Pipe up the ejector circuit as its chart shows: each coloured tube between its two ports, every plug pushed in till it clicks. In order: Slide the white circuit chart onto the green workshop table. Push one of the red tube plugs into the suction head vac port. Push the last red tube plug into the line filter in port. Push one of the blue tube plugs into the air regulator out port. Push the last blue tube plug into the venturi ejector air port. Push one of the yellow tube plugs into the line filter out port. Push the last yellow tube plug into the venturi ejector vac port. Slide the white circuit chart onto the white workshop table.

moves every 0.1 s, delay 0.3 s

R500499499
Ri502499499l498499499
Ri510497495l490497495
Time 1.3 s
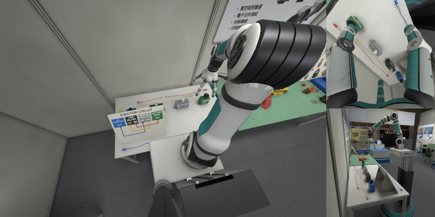C559 R572641380500600500402500479158t500410647i585472647m553573647r447573647l415472647e547528295

Ri519494490l481494490
Ri518494489l482494489
Ri517495487l483495487
hold
Ri509497492l491497492
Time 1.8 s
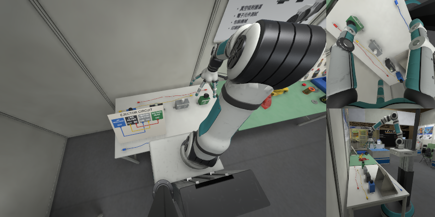C559 R572641380500600500402500479158t500410647i600467640m553573647r447573647l400467640e547528295

hold
Ri504498496l496498496
R501497499t500504500m498497500r502497500
R501494499t500507500m496494500r504494500
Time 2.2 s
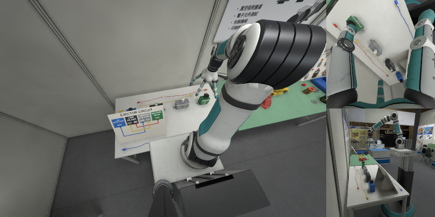C559 R572641380500600500402500479158t500410647i610464632m553573647r447573647l390464632e547528295

R501492499t500510500m494492500r506492500
R500491499t500510500m494492500r506492500
R500493499t500508500m494492500r506492500
Rt500506500m494492500r506492500
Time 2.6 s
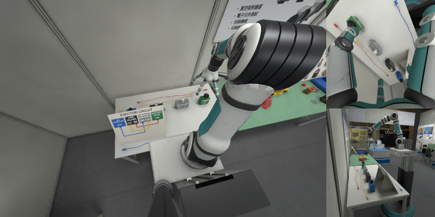C559 R572639380500600500402500479152t500416647i612463630m549568647r451568647l388463630e547528294

Rt500505500m494491500r506491500
Rt500506500m494491500r506491500
Rt500507500m494491500r506491500
Rt500508500m493491500r507491500
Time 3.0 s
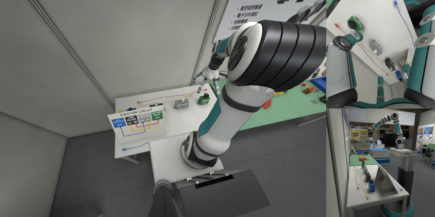C559 R572637380500600500402500479128t500427647i612463629m542558647r458558647l388463629e547528293

Rt500508500m493491500r507491500
R501498498t500508500m493491500r507491500
Rt500508500m493491500r507491500
Rt500508500m493491500r507491500
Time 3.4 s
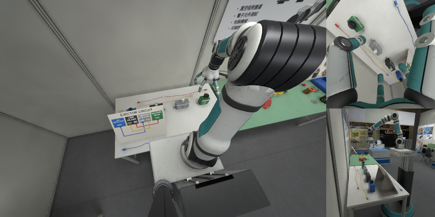C559 R572637380500600500402500479104t500436647i612463629m534547647r466547647l388463629e547528293

Rt500508500m493491500r507491500
Rt500509500m493490500r507490500
Rt500510500m493490500r507490500 B500499500
Rt500511499m493490499r507490499 B500492500
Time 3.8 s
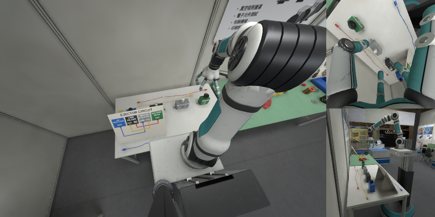C559 R572637380500600500402500479079t500446647i612463629m526536647r474536647l388463629e546528293

Rt500511499m493490499r507490499 B501480500
Rt500511500m497495500r503495500 B502466501
Rt500511500m497496500r503496500 B502454501
Rt500511500m497496500r503496500 B502447501
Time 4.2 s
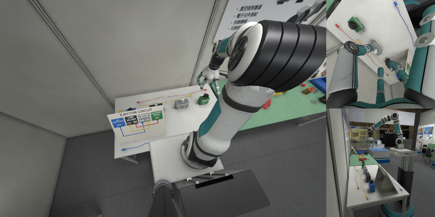C559 R573637380500600500402500479052t500459647i612463629m517524647r483524647l388463629e547528293

Rt500511500 B503444501
Rt500503498m497496498r503496498 B503445501
Rt500513493i496502503m492488493r508488493l504502503 B502451501
Rt500502500i501500500m500500501r500500501l499500500 B502460501
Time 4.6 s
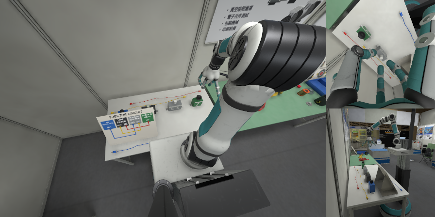C559 R573637380500600500402500479033t500473647i612463629m513518647r487518647l388463629e544528293

Rt500504499i500501500m498498499r502498499l500501500 B501472500
Rt500512494i497501503m493491494r507491494l503501503 B501485500
Rt500497503i502499499m503504502r497504502l498499499
R497499498t500496503m502503502r498503502
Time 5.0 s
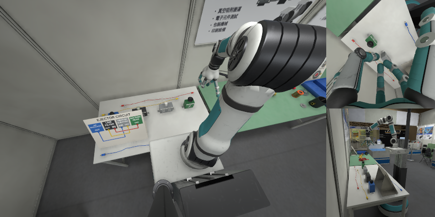C559 R572637380499600500402499479018t500481644i611464631m510513645r490513645l389464631e543528292

Rt500492505m505508504r495508504
hold
hold
hold
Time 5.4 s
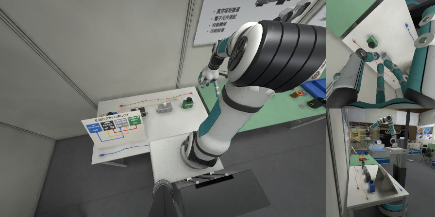C559 R572637380500600500402500479019t500481645i612463630m510513645r490513645l388463630e547528293

hold
hold
R493501497500502500500t500498500m502502500r498502500
R484502496500504499500t500494500m504505500r496505500
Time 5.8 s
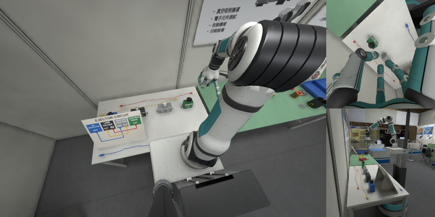C559 R572637380500600500402500479025t500479646i613463629m512516646r488516646l387463629e546528293

R473504493499507499500t500493500m504506500r496506500
R463506491499510499500
R459507490499511498500t500498500
R458507490499511498500
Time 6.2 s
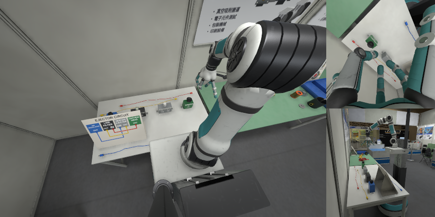C559 R567638379501600500401501484033t500475647i613463629m514519646r486519646l387463629e545528292

R458507491499511499500
R459508491499511499500
R459508491499511499500
R458508490499512499500
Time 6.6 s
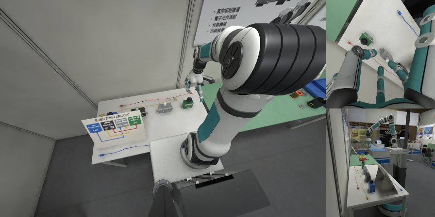C559 R549642375504600498400504501040t500472647i613463629m516523646r484523646l387463629e542527289

R458507490499512499500
R459507490499511499500
R459507491499511499500
R459507491499511499500
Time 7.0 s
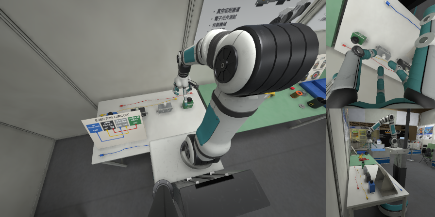C559 R530645371506600495402507518040t500472647i613463629m516523646r484523646l387463629e539527289

R459507491499511500500
R459507491499511500500
R459508490498511499500
R459508490499512499500
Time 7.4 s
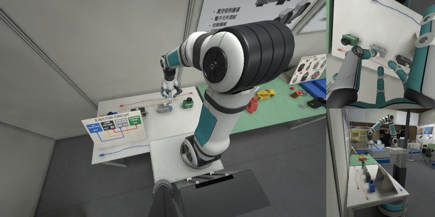C559 R511649367508599492407510535040t500472647i613463629m516523646r484523646l387463629e534528292

R460507490499512499500
R460507491499511499500
R460507491499511500500
R460507490499511500500
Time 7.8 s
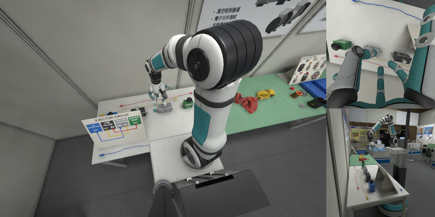C559 R492653363509599489415513551040t500472647i613463629m516523646r484523646l387463629e528530297

R459507490499511499500
R459507491499511499500
R460507491499511499500
R460507490499511499500
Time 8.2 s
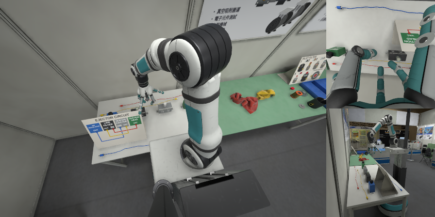C559 R473656359509599486425516565040t500472647i613463629m516523646r484523646l387463629e519533302

R460507490499511499500
R460507490499511499500
R459507491499512500500
R459507491499512500500
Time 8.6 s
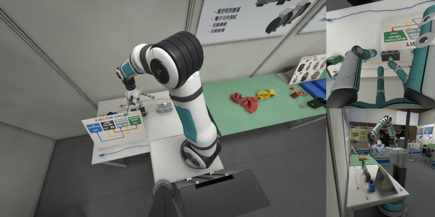C559 R455660355509598483438519576040t500472647i613463629m516523646r484523646l387463629e509538306

R460507490498511499500
R460507490499511499500
R459507490499511499500
R460507490499511499500
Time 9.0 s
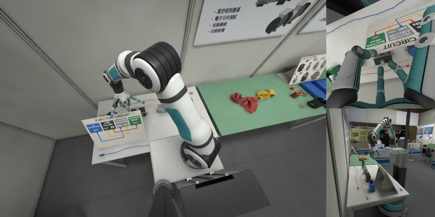C559 R436663351508598480453522586040t500472647i613463629m516523646r484523646l387463629e498545309

R460507491499511499500
R462506491499511499500
R472505493499508500500
R483503495500505501500
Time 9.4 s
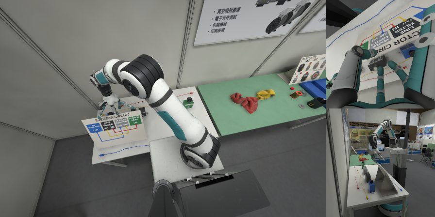C559 R417667347507597476469525592040t500472647i613463629m516523646r484523646l387463629e487555311

R492500497500503501500
hold
hold
hold
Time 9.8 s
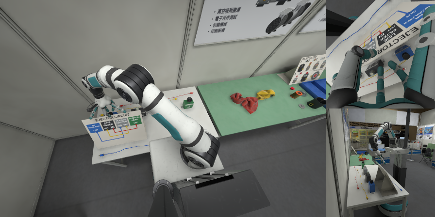C559 R405669344506597475480526594040t500472647i613463629m516523646r484523646l387463629e480563311

hold
hold
R502498500
R503498500
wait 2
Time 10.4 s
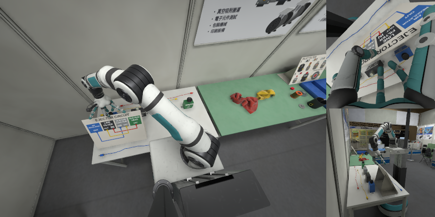C559 R405669344505597474480526594040t500472647i613463629m516523646r484523646l387463629e480563311

R501499499
R501500499
R502504497
R502510496
R502516495
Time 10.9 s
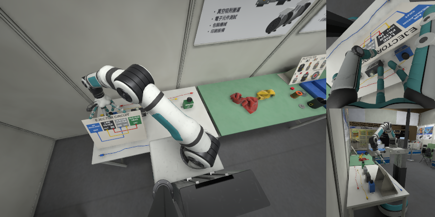C559 R405669344505597474480526594040t500472647i613463629m516523646r484523646l387463629e480563311

R503519494
R503517494
R502513495
R502506497
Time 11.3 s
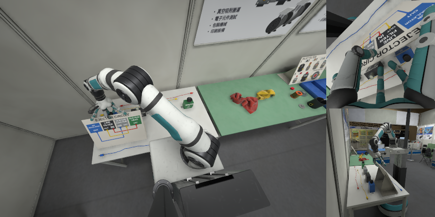C559 R406675343505597474480526594040t500472647i613463629m516523646r484523646l387463629e479564311

R502501498
hold
Rt500502500m500499500r500499500
Rt500505500m498497500r502497500
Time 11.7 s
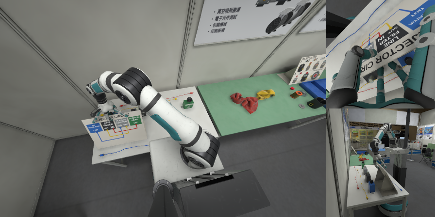C559 R406680341505597474480526594040t500472647i613463629m516523646r484523646l387463629e478566312

hold
Rt500505500m497497500r503497500
Rt500505500m497497500r503497500
Rt500505500m497497500r503497500
Rt500505500m498496500r502496500
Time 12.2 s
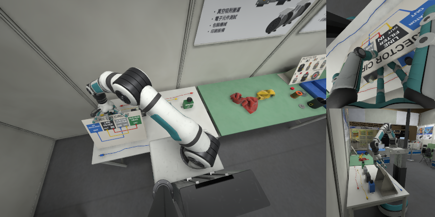C559 R406680341505597474480526594033t500476647i613463629m515520646r485520646l387463629e478566312

Rt500505500m498496500r502496500
Rt500505500m498496500r502496500
Rt500505500m497496500r503496500
Rt500500499m497496500r503496500
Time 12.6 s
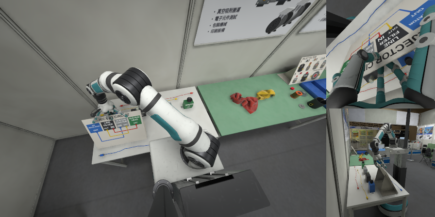C559 R406680341505597474480526594023t500483647i613463629m512517646r488517646l387463629e478566312

Rt500499499m497496500r503496500
Rm497496500r503496500
Rm497496500r503496500
Rm497496500r503496500
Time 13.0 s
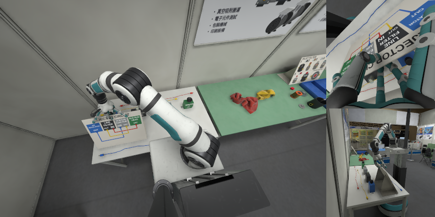C559 R406680341505597474480526594014t500485647i613463629m509512647r491512647l387463629e478566312

Rm496495499r504495499
Rm495494501r505494501
Rt500504499m495495499r505495499
Rt500515492i496501503m490489490r510489490l504501503
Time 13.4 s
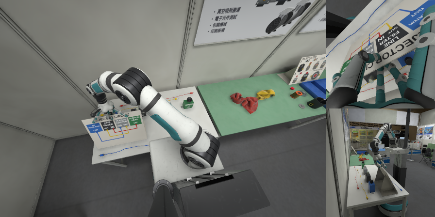C559 R406680341505597474480526594009t500484646i613463629m507508648r493508647l387463629e478566312

Rt500526483i494502505m484481480r516481480l506502505
Rt500529477i494502505m480478474r520478474l506502505
Ri494502505l506502505
Rt500526479i494502505l506502505
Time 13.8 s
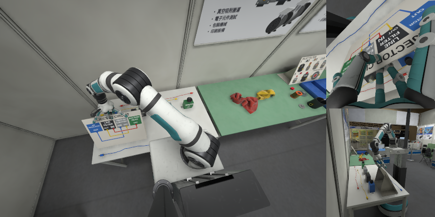C559 R406680341505597474480526594000t500489645i610464631m506503647r494503647l390464631e478566312

Ri494502504l506502504
Ri494502504m481477475l506502504
Ri494502504l506502504
Rt500525480i494502504l506502504
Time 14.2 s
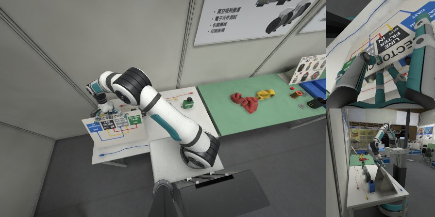C559 R406680341505597475480526594000t500491644i603466637m505503646r495503646l397466637e478566312

R502498499i493502504r520477475l507502504
R507497500
R514496502i496502502m480477475l504502502
R526496505i496502502l504502502
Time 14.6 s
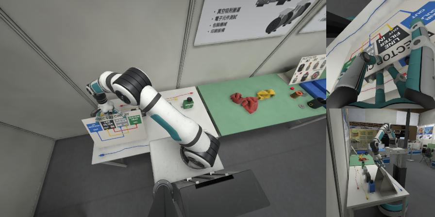C559 R406680341505597475480526595000t500491644i596469642m505503646r495503646l404469642e478566312

R536497507
R541498507
R541498508
R540498508
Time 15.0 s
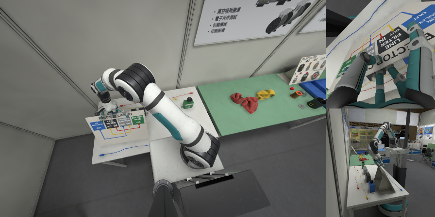C559 R414679343505597475480526595000t500491644i590471645m505503646r495503646l410471645e481562312

R540498507
R540498507
R540498508
R540498508
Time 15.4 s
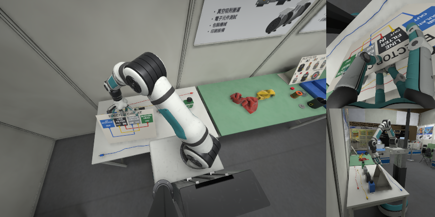C559 R432679347505597475480526595000t500491644i589471645m505503646r494503646l411471645e489554313

R540499507
R540499507
R541498507t500525481m481476474r521478474
R541498508
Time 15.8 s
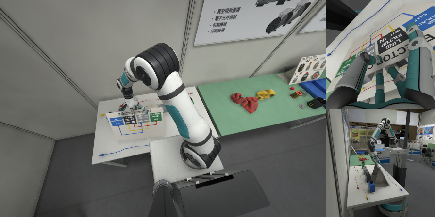C559 R449679351505597475480526595000t500491644i589471645m505503646r494503646l411471645e498549314

R540498508
R540498507
R540499507
R540499508
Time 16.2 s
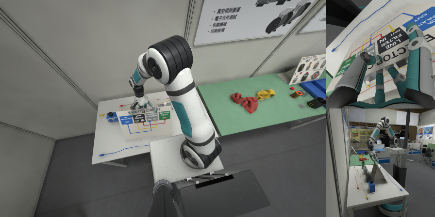C559 R466679354505597475480526595000t500491644i589471645m505503646r495503646l411471645e506544315

R540498508
R540498507
R540499507
R540499507
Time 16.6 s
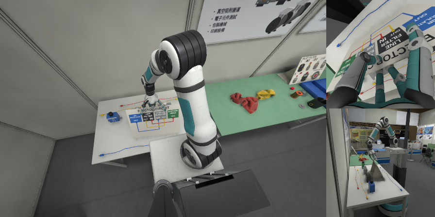C559 R484679358505597475480526595000t500491644i589471645m505503646r495503646l411471645e514542316

R540499508
R541498508
R541498507t500524482m480476474r522478474
R540498507
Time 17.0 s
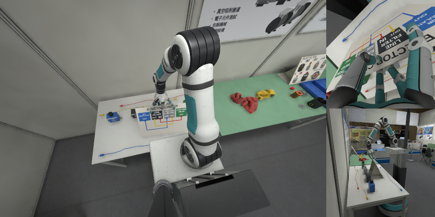C559 R501679362505597475480526595000t500491644i589471645m505503646r495503646l411471645e522540317

R540499507
R540499508
R540499508
R540499507
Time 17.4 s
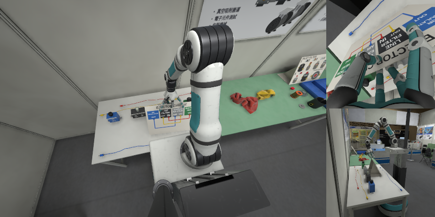C559 R519679365505597475480526595000t500491644i589471645m505503646r495503646l411471645e529539319

R540499507
R540498508
R540498508
R540499507
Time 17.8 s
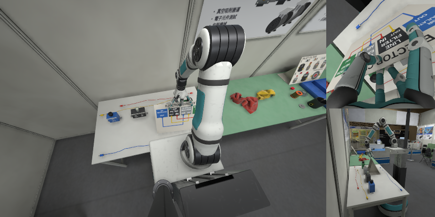C559 R536679369505597475480526595000t500491644i589471645m505503646r495503646l411471645e537539320

R540499507
R539499507
R539499508
R539499507m480476473
